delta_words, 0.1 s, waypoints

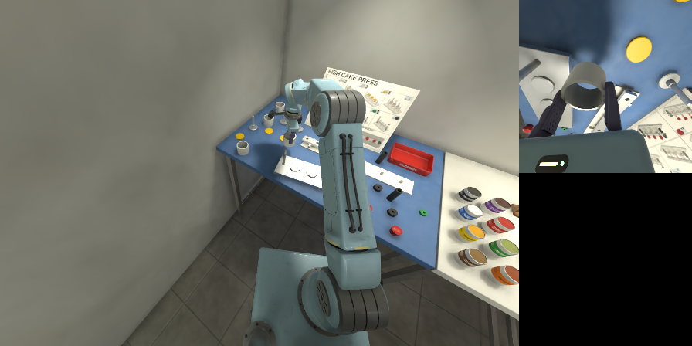R 142 535 661, -1 100 1, -2 -1 100, 57. Camera 637, 0 79 61, 100 0 0

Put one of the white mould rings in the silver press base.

R right 9 up 56 near 72 ccw 7 close 10
